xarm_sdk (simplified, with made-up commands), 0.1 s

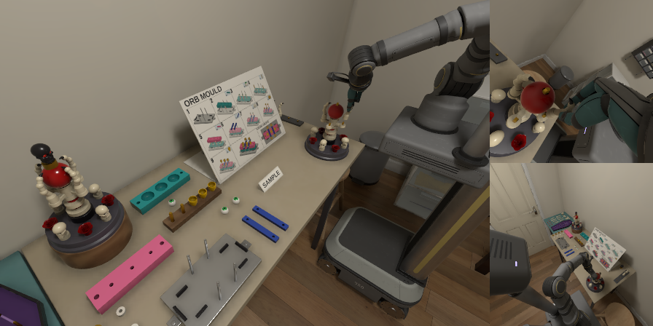R 306 191 995, 0 0 -100, 5 -100 0, 1, tips 15 29 104, 14 47 105, 5 38 53. Base. Camera 83 1041 1400, 49 -59 -64, -77 -64 0
arm.set_servo_cartesian([306.1, 190.8, 995.0, -179.8, -0.1, 2.8])
arm.set_gripper_position(9)
arm.move_thumb(14.9, 28.8, 104.1)
arm.move_index(14.0, 46.9, 105.4)
arm.move_middle(5.1, 37.6, 52.5)
base.move(0.0, 0.0, 0.0)

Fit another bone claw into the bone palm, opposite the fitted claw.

arm.set_servo_cartesian([310.7, 190.5, 986.5, -179.4, 1.2, 3.8])
arm.set_gripper_position(0)
arm.move_thumb(16.2, 38.8, 101.0)
arm.move_index(15.4, 37.1, 101.7)
arm.move_middle(5.0, 37.6, 53.2)
base.move(0.1, -0.1, 0.0)
